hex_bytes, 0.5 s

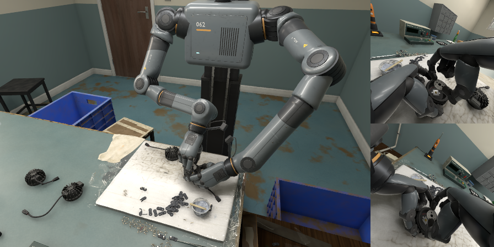R 19 594 577, 0 100 0, -54 0 -84, 11, tips 18 26 108, 25 64 110, 6 45 67, -13 42 59. L 30 621 572, -54 61 59, 69 -9 72, 40, tips 17 -9 124, 27 -87 125, 6 -44 75, -13 -40 67. Camera 645, -1 56 83, 100 1 0

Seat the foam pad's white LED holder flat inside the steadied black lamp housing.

7E48038378017FF837EA98008008008008008008007F38137FE7F381E800800800800800800C107FC7C98007F38288008007FF7D17FF8097D2
